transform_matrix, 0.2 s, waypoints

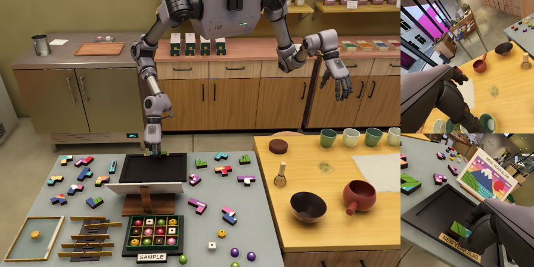R 216 -410 44, 0 0 -100, 93 -36 0, 20, tips 15 27 124, 22 62 125, 5 63 125, -12 43 56, -28 40 50. L 419 321 311, 0 0 -100, -100 0 0, 96, tips 15 12 123, 26 -105 124, 5 -106 125, -16 -106 122, -40 -102 103. Base. Camera 1367 -635 953, -77 29 -57, 36 93 -1
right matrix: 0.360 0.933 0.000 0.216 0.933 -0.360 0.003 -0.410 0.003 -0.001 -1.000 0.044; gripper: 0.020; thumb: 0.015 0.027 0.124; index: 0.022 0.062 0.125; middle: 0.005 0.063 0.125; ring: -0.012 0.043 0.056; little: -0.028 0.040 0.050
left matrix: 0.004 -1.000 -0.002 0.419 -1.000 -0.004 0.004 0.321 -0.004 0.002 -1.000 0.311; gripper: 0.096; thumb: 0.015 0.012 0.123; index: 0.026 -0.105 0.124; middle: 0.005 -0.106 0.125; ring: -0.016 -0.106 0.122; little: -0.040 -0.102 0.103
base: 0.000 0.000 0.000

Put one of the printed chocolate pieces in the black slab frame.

right matrix: 0.367 0.930 0.000 0.216 0.930 -0.367 0.003 -0.410 0.003 -0.001 -1.000 0.039; gripper: 0.005; thumb: 0.016 0.036 0.122; index: 0.022 0.057 0.124; middle: 0.005 0.060 0.124; ring: -0.012 0.042 0.056; little: -0.027 0.040 0.051
